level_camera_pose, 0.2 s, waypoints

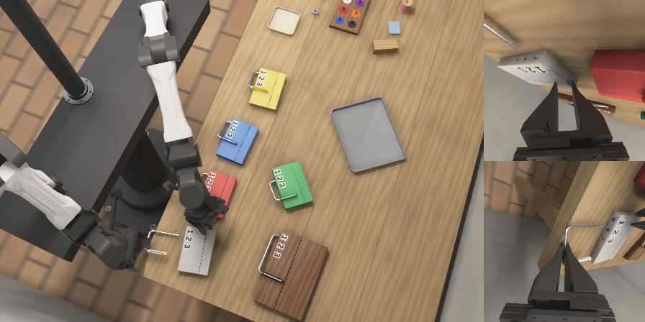R -298 1349 241, 49 86 -14, 87 -50 1, 5. L -140 1344 270, 34 70 -62, 59 36 73, 21. Camera 1372, -3 95 32, 100 3 0
R426837310549586486587450501005 L465836318534570438559536573021

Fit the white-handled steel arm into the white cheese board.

R427837313549586486587450501000
